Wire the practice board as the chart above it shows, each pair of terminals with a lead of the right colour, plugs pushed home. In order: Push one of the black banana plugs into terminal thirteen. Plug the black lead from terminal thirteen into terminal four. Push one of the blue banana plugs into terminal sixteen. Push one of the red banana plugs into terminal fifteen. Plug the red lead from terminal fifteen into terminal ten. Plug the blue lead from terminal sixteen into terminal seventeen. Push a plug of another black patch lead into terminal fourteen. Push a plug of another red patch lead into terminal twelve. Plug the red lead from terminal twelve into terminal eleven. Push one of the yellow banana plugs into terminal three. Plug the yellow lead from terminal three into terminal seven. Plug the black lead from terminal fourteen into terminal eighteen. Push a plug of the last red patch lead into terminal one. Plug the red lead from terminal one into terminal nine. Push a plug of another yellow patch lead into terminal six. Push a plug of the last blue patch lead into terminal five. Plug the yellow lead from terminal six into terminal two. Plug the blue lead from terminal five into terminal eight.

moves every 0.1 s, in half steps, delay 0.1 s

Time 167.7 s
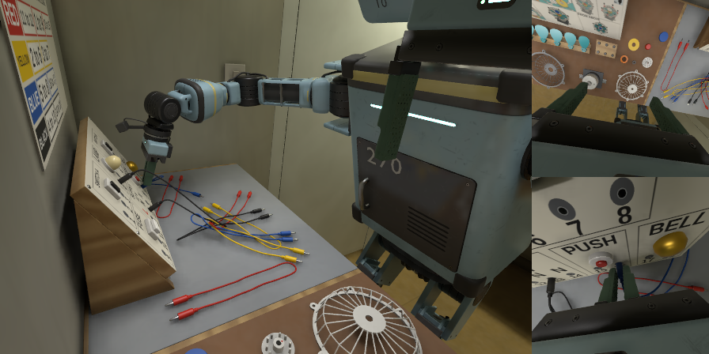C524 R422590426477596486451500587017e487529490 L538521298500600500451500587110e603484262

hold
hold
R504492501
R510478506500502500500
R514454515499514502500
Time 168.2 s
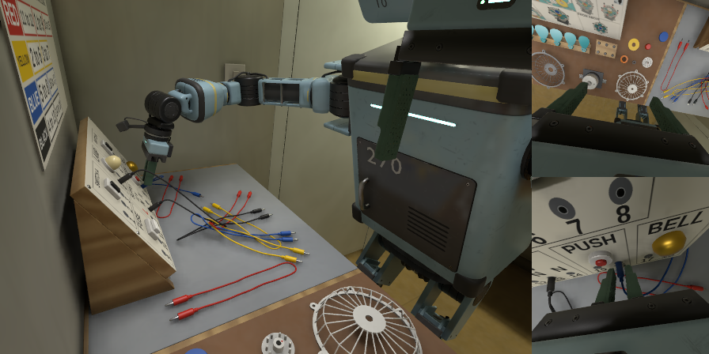C524 R422590427477596486451500587017e487529491 L538521298500600500451500587110e603484262

R521438525499530504505e520474530
R523432541498550507500
R522434554498562507500
R520448569498568509500
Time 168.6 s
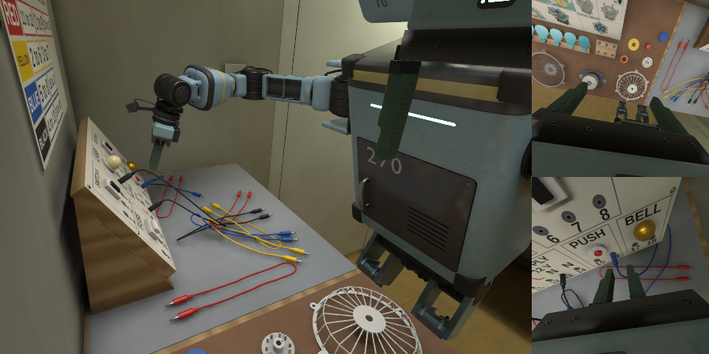C524 R426577432471595491471500596022e492524497 L538521298500600500451500587110e603484262

R515464583500570508500
R509488591502570508500
R505510592502570508500
R502532588504570509500
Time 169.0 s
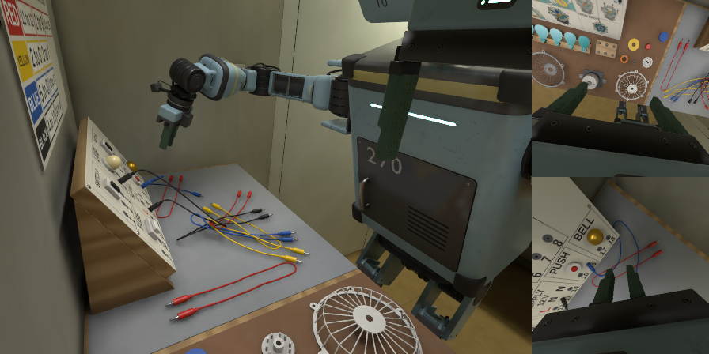C524 R429569450464593508523500597022e498523505 L538521298500600500451500587110e603484262

R501546582504570509500
R500560572506570507500
R499568560506568507500
R500576548508568506500e475514476
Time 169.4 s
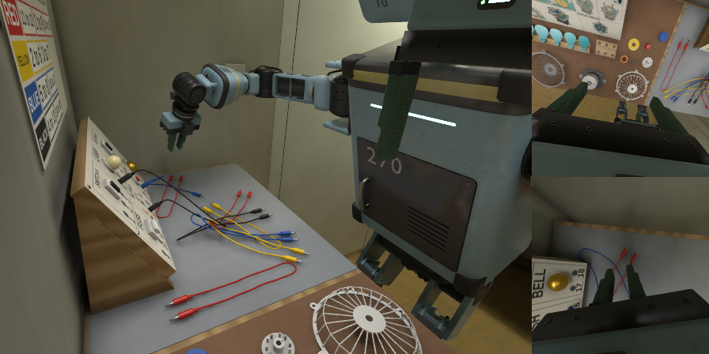C524 R430579468469590530569500572022e501524507 L538521298500600500451500587110e603484262

R501578537507568504500e466516465
R502566522507556504500
R503550512507542502500
R503532505502526501500
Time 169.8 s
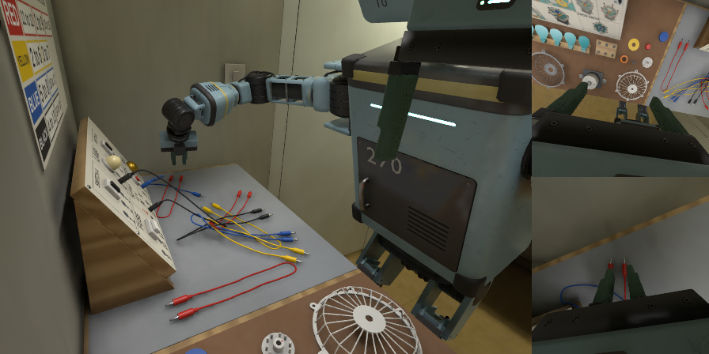C524 R430595476485587546595500532022e495528501 L538521298500600500451500587110e603484262

R502518501500510500500
R502508499500502500500
R499504498
hold
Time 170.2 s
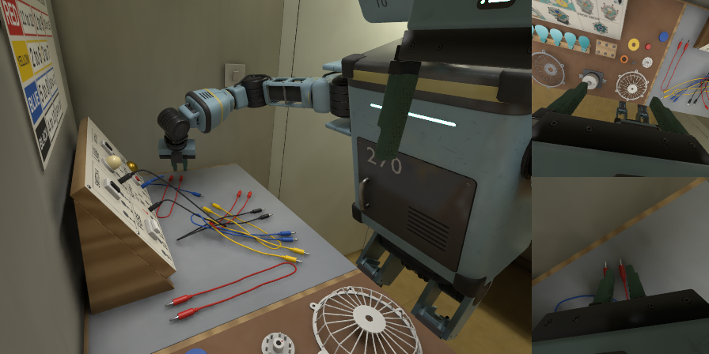C524 R430600477490587549598500520022e493530498 L538521298500600500451500587110e603484262

hold
hold
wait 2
R502516499500502500500
R503534497
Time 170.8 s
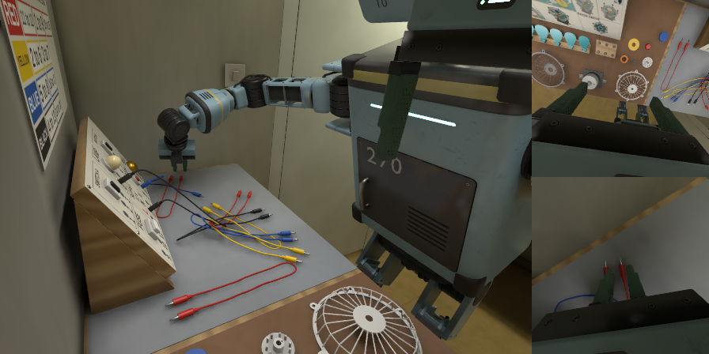C524 R430600477490587549598500520022e493530498 L538521298500600500451500587110e603484262

R503540497
R502534499
R500524500
R500514500
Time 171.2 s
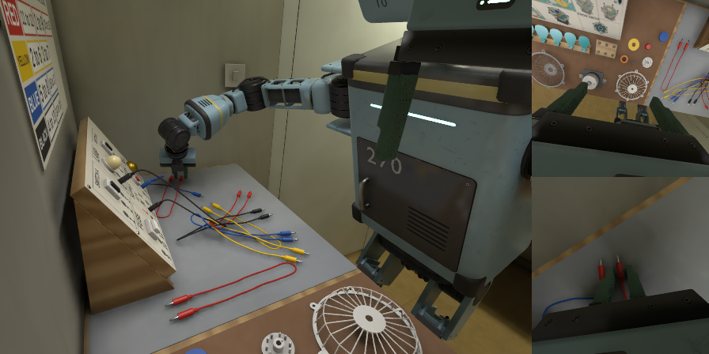C524 R431608476491587549598500519022e492533496 L538521298500600500451500587110e603484262

R500508500
hold
hold
R500504500500500500478
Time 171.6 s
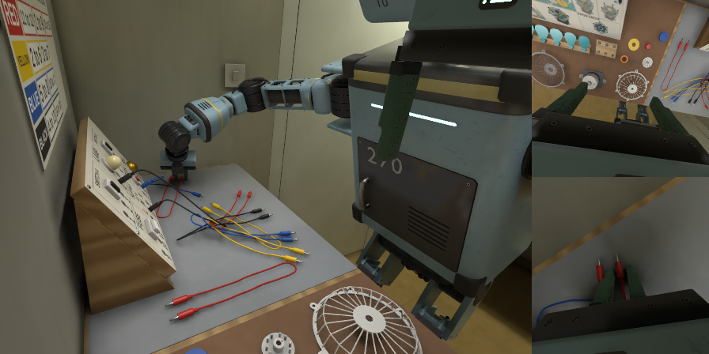C524 R431609476490587549598500519022e492533496 L538521298500600500451500587110e603484262

hold
hold
hold
hold
hold
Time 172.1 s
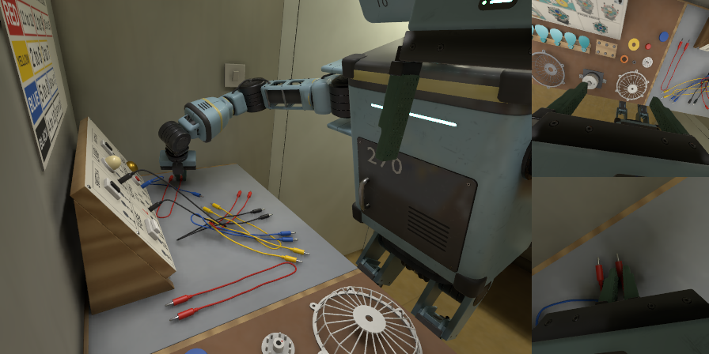C524 R431609476491587549598500519010e491533496 L538521298500600500451500587110e603484262

R498490501
R500472500500498500500
R498440494496486499500
R498414486491470498500
R500400475488452495500
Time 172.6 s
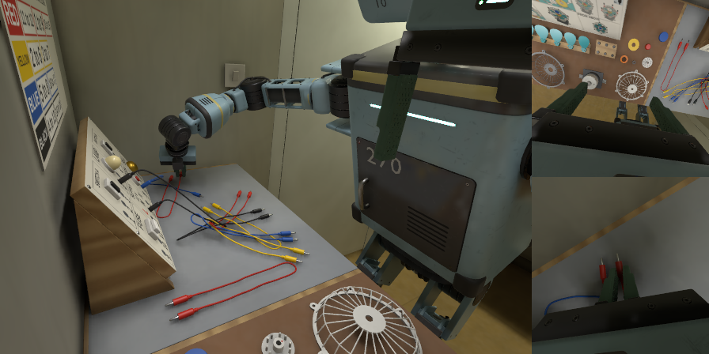C524 R431602476488587548597500523010e493531498 L538521298500600500451500587110e603484262

R499398463485438491500
R498402447484430488500
R499410434484430486500
R502420421486430485500e492480494
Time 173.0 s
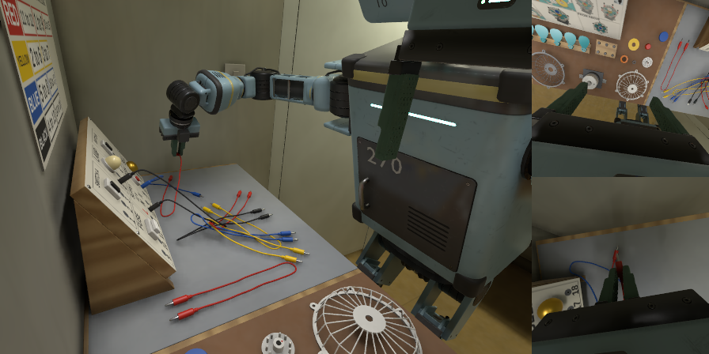C524 R431580467476592530578500563010e499525505 L538521298500600500451500587110e603484262

R503432410490430484500e478482479
R504452398492430484500e466488463
R505476391493430481500e456494450
R504510389495430481500e451500440
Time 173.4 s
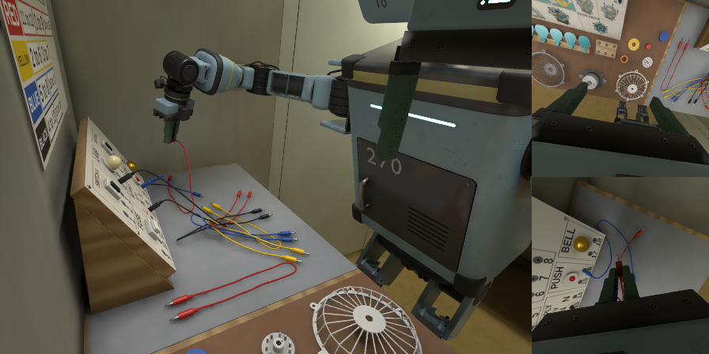C524 R431565448477597509535500593010e495522501 L538521298500600500450500587110e603484262

R502540398499430480500
R501566417501430481500
R499584440501432481500
R497578466504444484500
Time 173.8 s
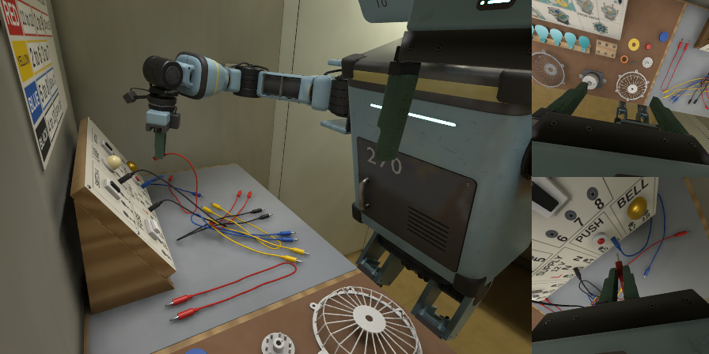C524 R432573426491600498483500598010e485524488 L538521298500600500451500587110e603484262

R497562482504458491500
R498540494503474495500
R498524499501488498500
hold
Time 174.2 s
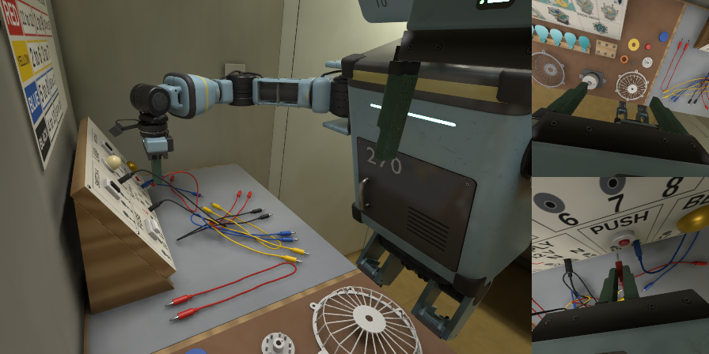C524 R432587421500600499452501587010e482528481 L538521298500600500451500587110e603484262

R500504500
hold
hold
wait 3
R497502497497498505500
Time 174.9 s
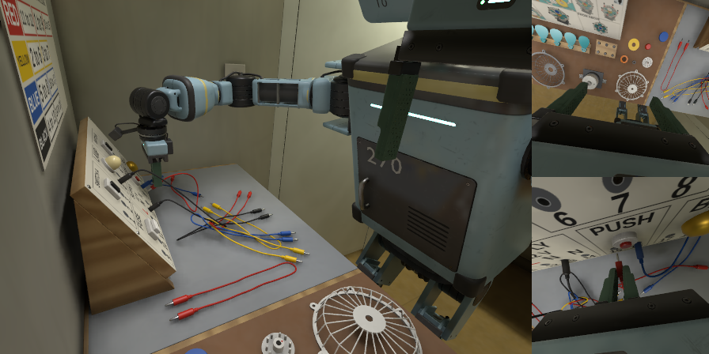C524 R432588421500600499450501587010e481529480 L538521298500600500451500587110e603484262

R492506492494498508500
R489508490495498505500
R488508493
R485510491
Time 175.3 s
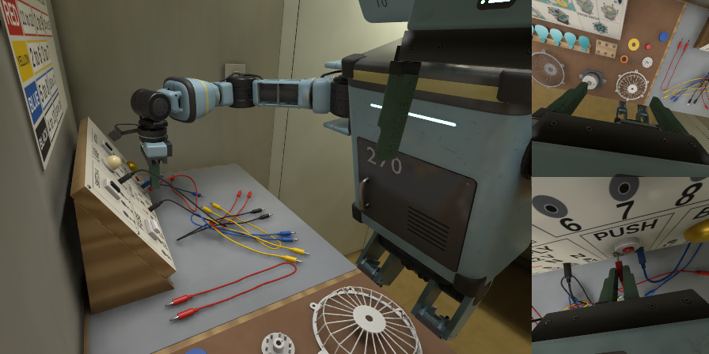C524 R430589419497600497449501586010e482530481 L538521298500600500451500587110e603484262

R485512491
R483514490
R483514490e494498485
R483512492
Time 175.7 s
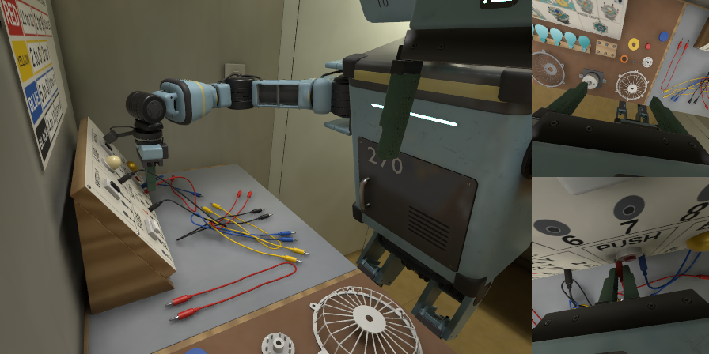C524 R428591418497600497449501586010e480530478 L539521298500600500451500587110e603484262

hold
R496504499
R500502500
R501500502
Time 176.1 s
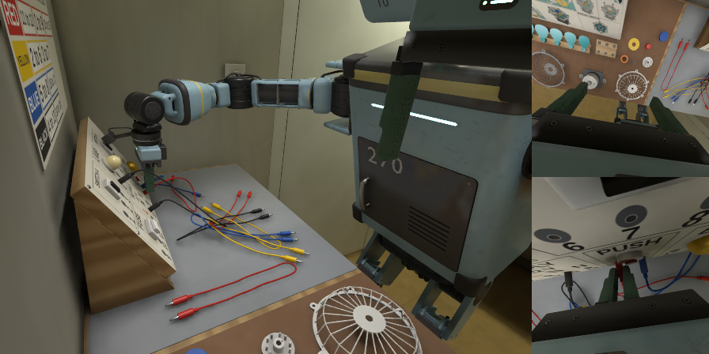C524 R427591418497600497449501586010e480530477 L538521298500600500451500587110e603484262

R500500500
hold
hold
R495502497503502495500
R493504496506504492500
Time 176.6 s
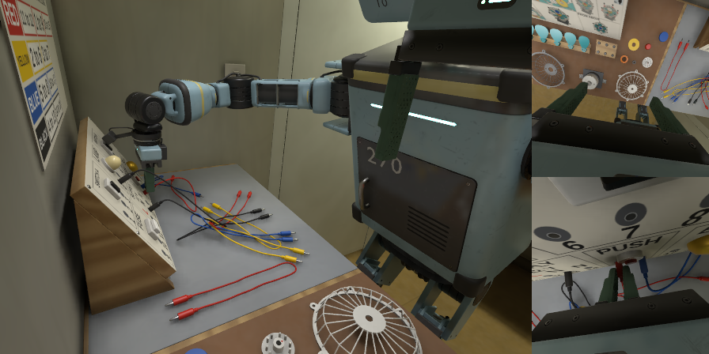C524 R427591418497600497449501586010e480530478 L538521298500600500450500587110e603484262

R493504496505504495500
R493506496500500500500
R493508498494496510500
R493508498488494516500
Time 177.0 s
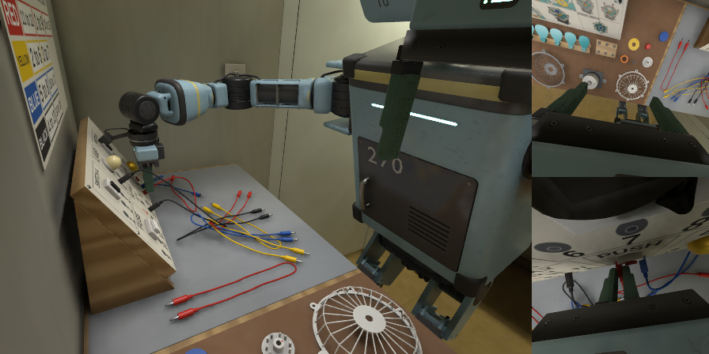C524 R427591418502600500451501587010e479530474 L538521298500600500451500587110e603484262

R493508498489496513500
hold
R490506494502502499500
R488506495505502495500
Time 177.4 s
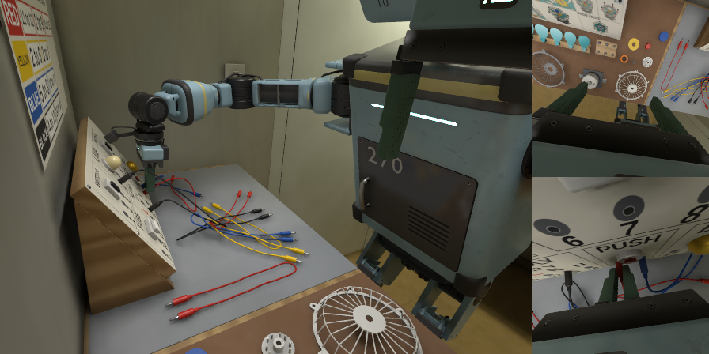C524 R427591418494600494448502586010e481530479 L538521298500600500451500587110e603484262

hold
R490508494
R495504497
R500502500
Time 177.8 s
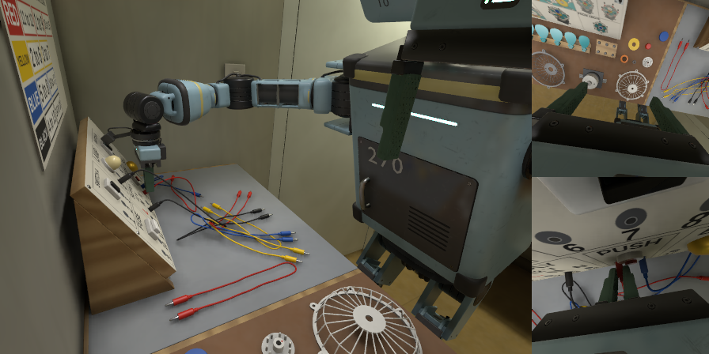C524 R427591418498600497449501586010e480530476 L539521298500600500451500587110e603484262

R501500502
hold
R500500500
hold
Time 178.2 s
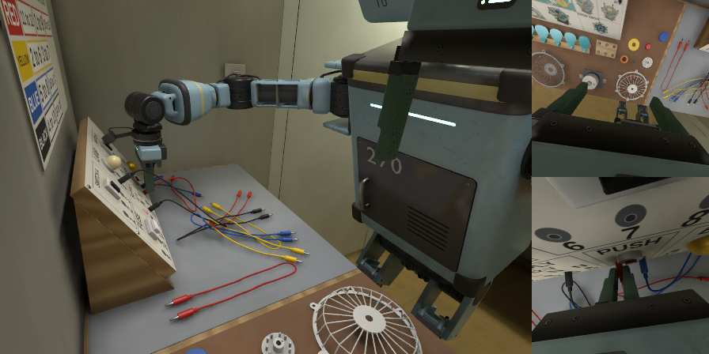C524 R427591418497600497449501586010e480530478 L538521298500600500450500587110e603484262

hold
R498502499
R495504497
R493504496
R491506496
hold
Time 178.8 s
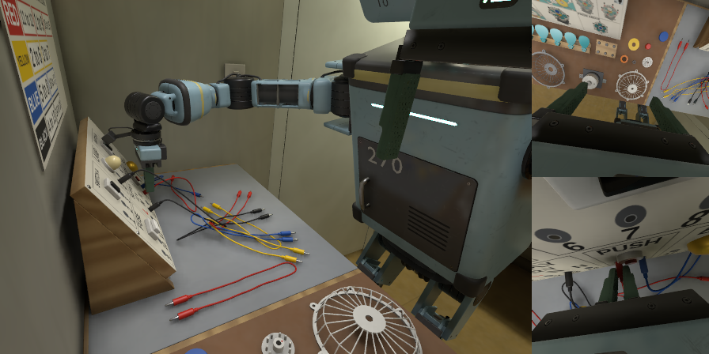C524 R427591418497600497449501586010e480530477 L538521298500600500451500587110e603484262

hold
R498502499
R502498501
R505498503
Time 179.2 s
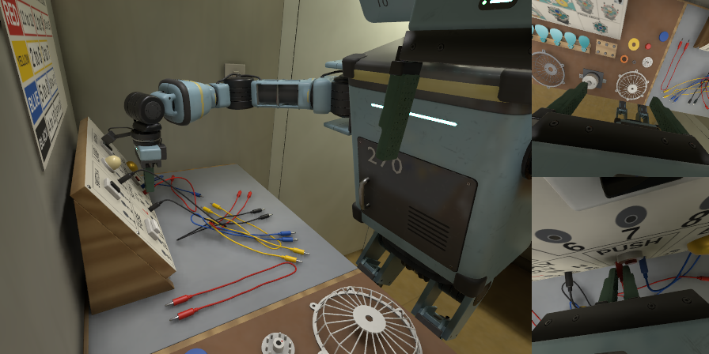C524 R427591418497600497449501586010e480530477 L538521298500600500451500587110e603484262

hold
hold
hold
R502498501501500498510
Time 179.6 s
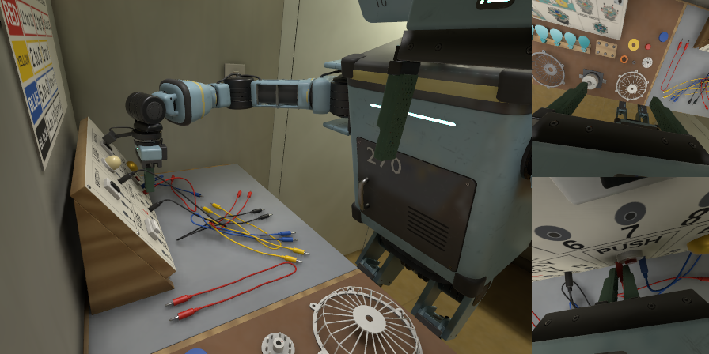C524 R427591418496600496449501586010e480530478 L538521298500600500450500587110e603484262

R502498501501500498507
R502498501500500500500
hold
R500498500
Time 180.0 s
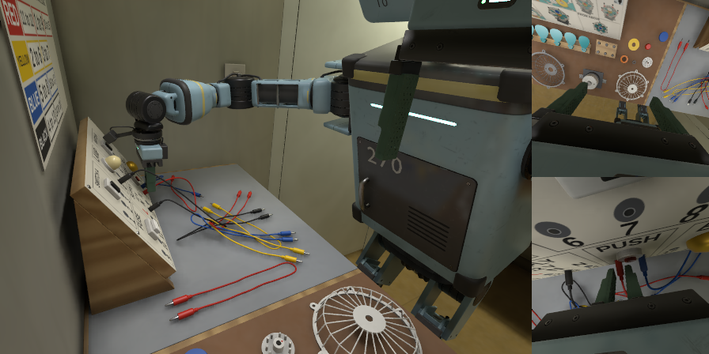C524 R428591418497600497449501586017e481530478 L538521298500600500451500587110e603484262

R502490501
R507474504500502500500
R510450516499514502500
R511432528496530507505
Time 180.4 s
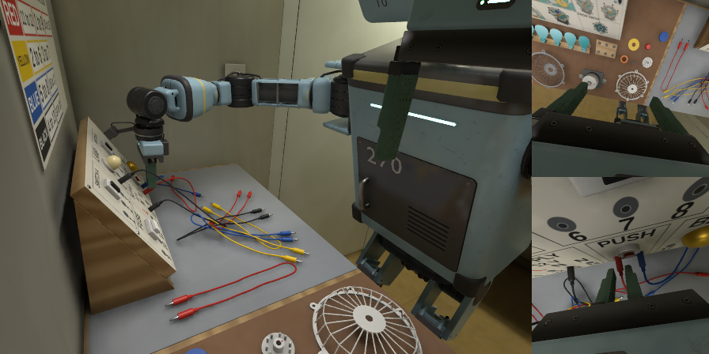C524 R429587419496600497451501587017e481529479 L538521298500600500451500587110e603484262

R512428546495550512500e526470553
R508432564496564516500e534472559
R500450581498570517500e538482560
R491470591501572518500
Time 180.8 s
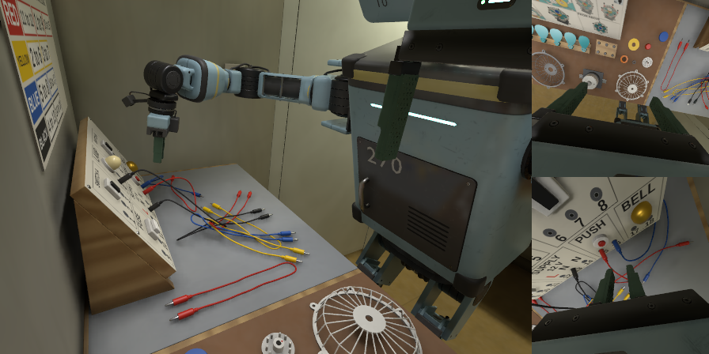C524 R430571431485599497489501599022e487524490 L538521298500600500451500587110e603484262

R486494599502570516500
R485508599505570517500
R484530595508570516500
R483544591510572516500
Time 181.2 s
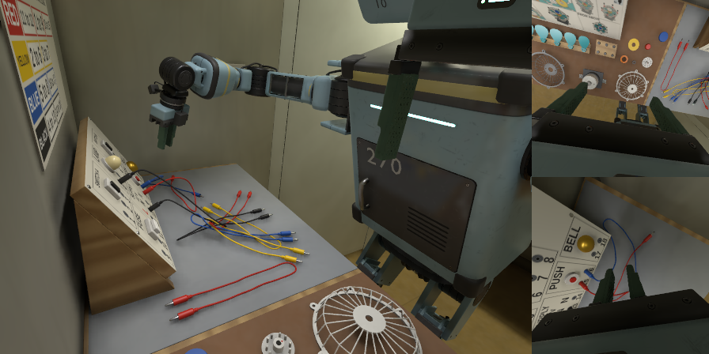C524 R427571452474596511541501591022e495523501 L538521298500600500451500587110e603484262

R484558583510572514500
R486566574511570512500
R490576563515570511500
R494580549517568510500e470518464
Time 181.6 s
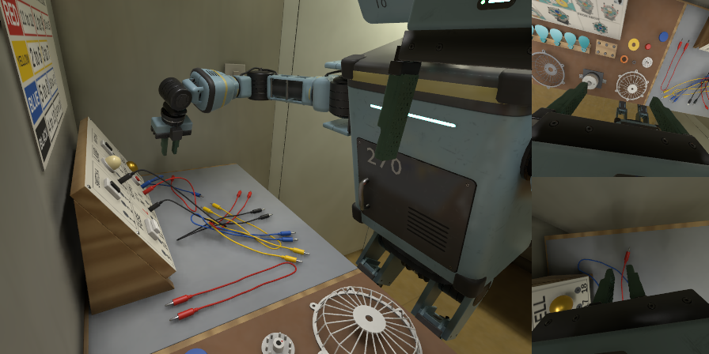C524 R424584470477592533582500557022e496526502 L538521298500600500451500587110e603484262

R497568530514556507500
R500550515510542506500
R504536507507526502500
R501520504
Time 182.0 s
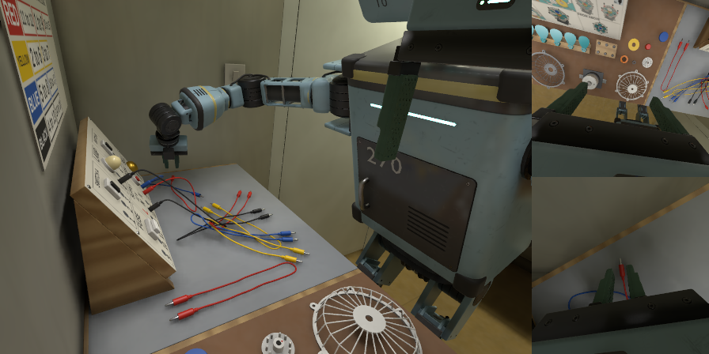C524 R424598475489587548598500521022e490530495 L538521298500600500451500587110e603484262

R500510500500502500500
hold
R499500498500500500500
hold
R500500500
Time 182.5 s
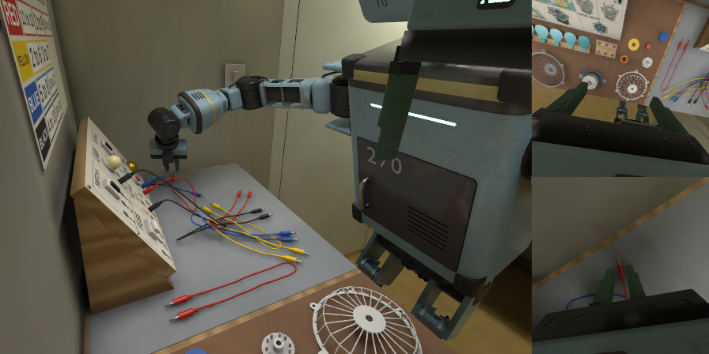C524 R424600476490587549598500519022e489531493 L538521298500600500451500587110e603484262

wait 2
R499518498
R499536496
R499540496
R499534498
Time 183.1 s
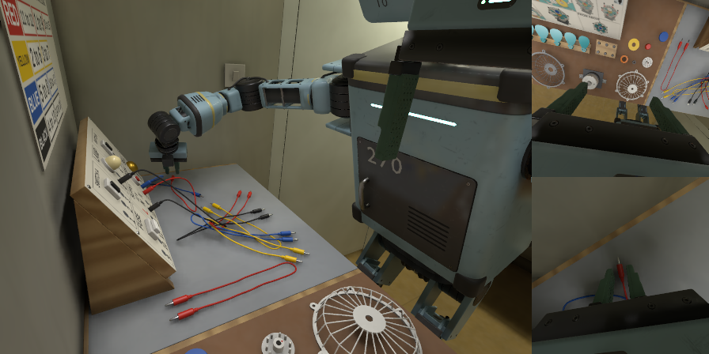C524 R424604475491587549598500519022e489533492 L538521298500600500451500587110e603484262

R500524500
R500514500
R500506500
hold
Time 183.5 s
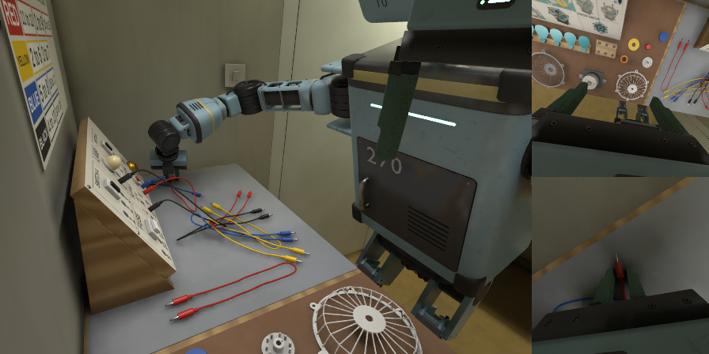C524 R424609475491587549598500519022e488535491 L538521298500600500451500587110e603484262

R500504500500500500478
hold
hold
hold
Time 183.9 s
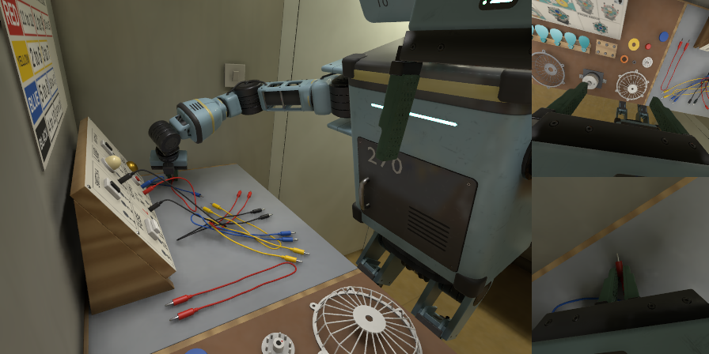C524 R424609475491586549598500519011e488535491 L538521298500600500451500587110e603484262

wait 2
R498488501
R499470498
R500436494498492499500
R504410482495480497500
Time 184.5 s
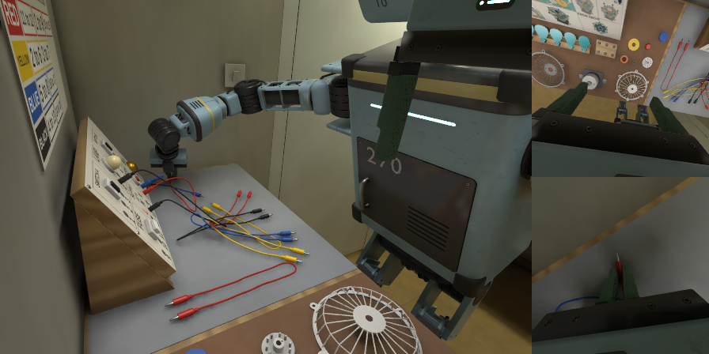C524 R424606475490587549598500519010e489534492 L538521298500600500451500587110e603484262

R509396471491468496500
R514396457489460497500
R518400444488456495500e516466523
R522410432490456492500
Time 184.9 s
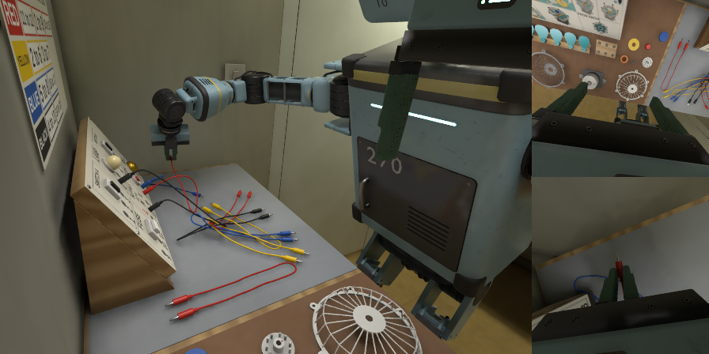C524 R425585469482590540591501540010e493527498 L538521298500600500451500587110e603484262

R527420421492456492500
R530430409492456492500
R534438402491456490500
R537448397491456490500
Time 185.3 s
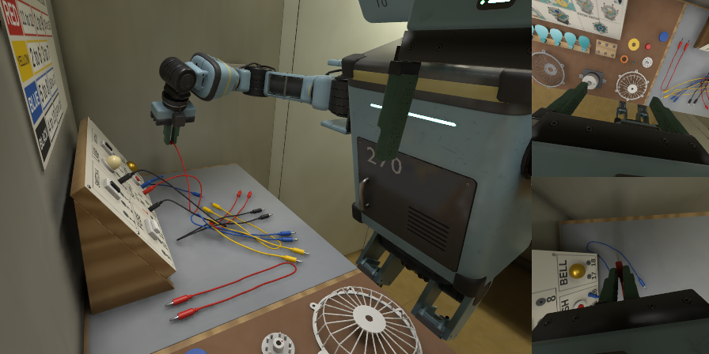C524 R431566452475593526573500569010e493522498 L538521298500600500451500587110e603484262

R538460393493456489500e471484460
R540470390493454489500e469482454
R541480388493456489500e468488448
R542490386495456487500e466494441
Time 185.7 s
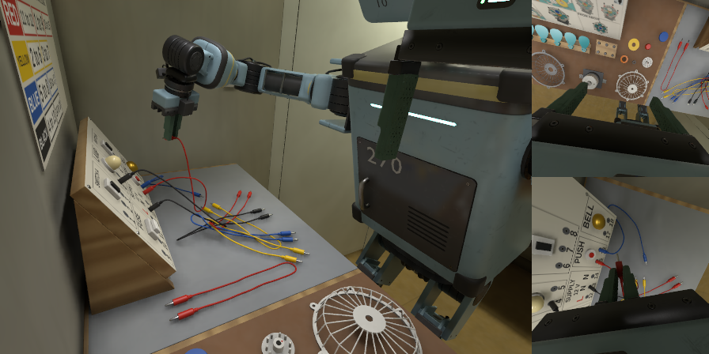C524 R440557429476596513545500589010e487519490 L538521298500600500451500587110e603484262

R542502386496454486500e466496434
R541512388497454488500
R542526390499456488500
R540536392498456486500
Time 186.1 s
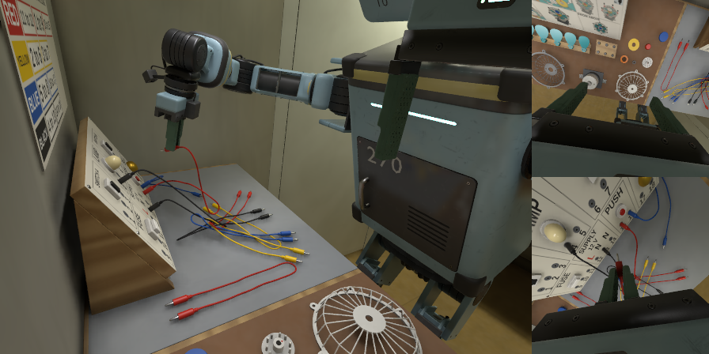C524 R449557404482598502513500599010e479518476 L538521298500600500451500587110e603484262

R536548400499456488500
R532564409501456487500
R525582421503456487500e489532433
R517590438503456489500e494534444
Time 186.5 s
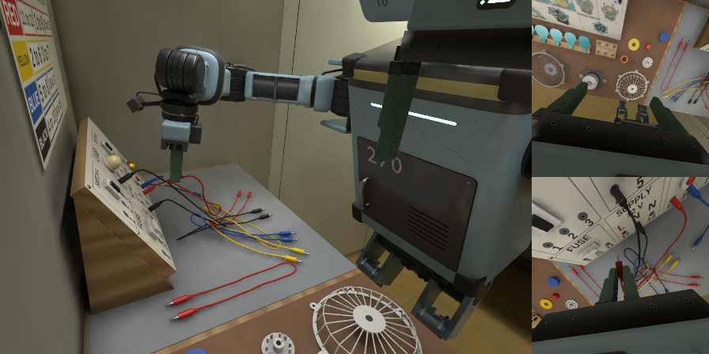C524 R458567382492600498479500598010e474524458 L538521298500600500451500587110e603484262

R508580461502464491500
R503562481502472493500
R500542494501484498500
R499526498500494500500
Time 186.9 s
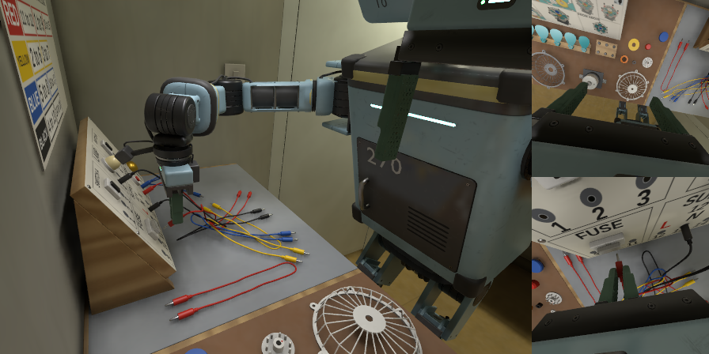C524 R460585372500600500453500588010e474531449 L538521298500600500451500587110e603484262

R498512501
R500504500
hold
hold
hold
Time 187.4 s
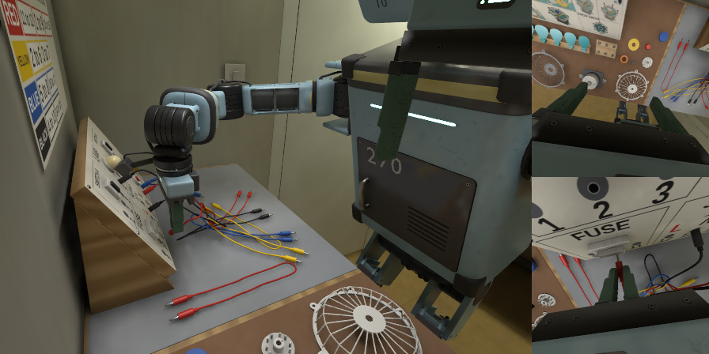C524 R460588372500600499451500587010e474532448 L538521298500600500451500587110e603484262

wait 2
R497504497496496501500
R494508491495494503500
R489508490
R488508493499500502500
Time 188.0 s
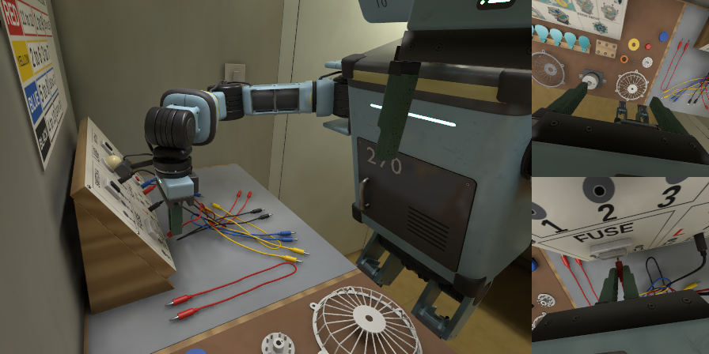C524 R459589370499600497448502586010e474533448 L538521298500600500451500587110e603484262

R486510493
R485512491
R481514490
R480514489
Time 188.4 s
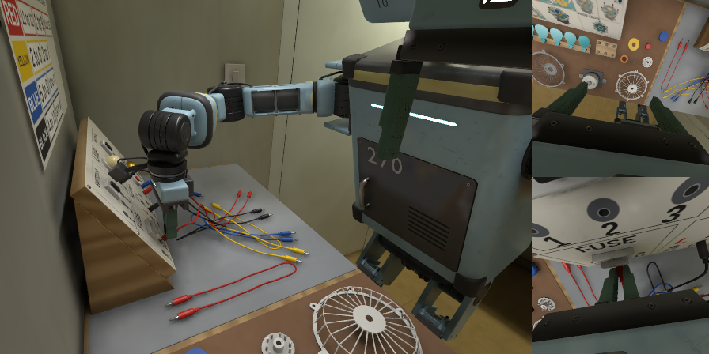C524 R457590369499600497449502586010e474534447 L538521298500600500451500587110e603484262

R480514489
hold
R491508496
R496504499497500503500
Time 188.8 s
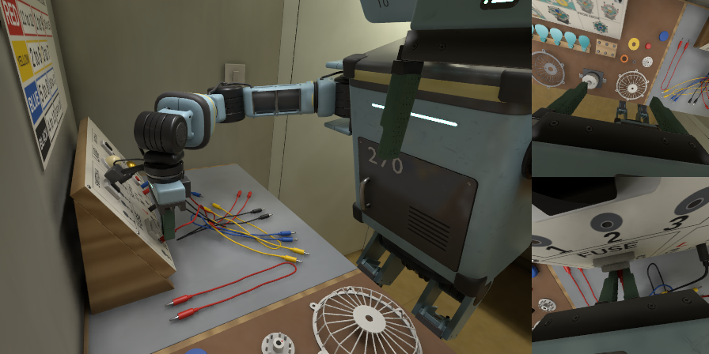C524 R456591369499600498449502586010e474534445 L539521298500600500451500587110e603484262

R500502500
hold
hold
hold
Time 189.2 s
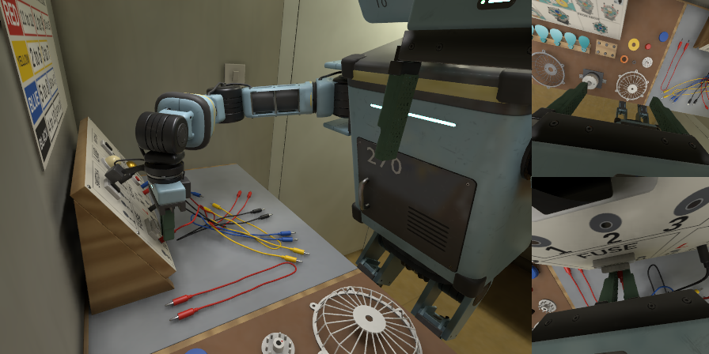C524 R456591369498600497449502586010e474534446 L538521298500600500450500587110e603484262

R495504497494496508500
R490506494489494513500
R490506494490496509500
R490504494497498503500
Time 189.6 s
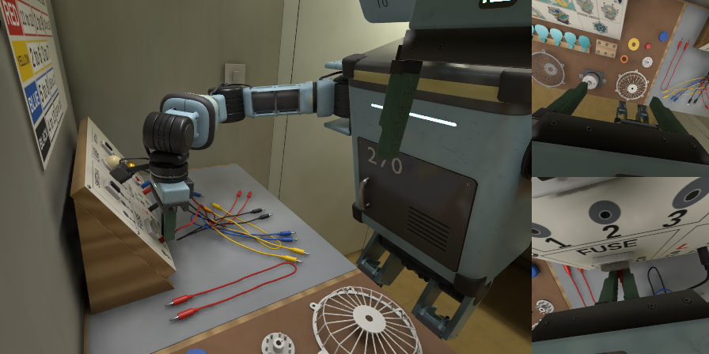C524 R456591369494600493446503584010e474535448 L538521298500600500451500587110e603484262

R490504492505502495500
R490504492510506489500
R492504494506504492500
hold
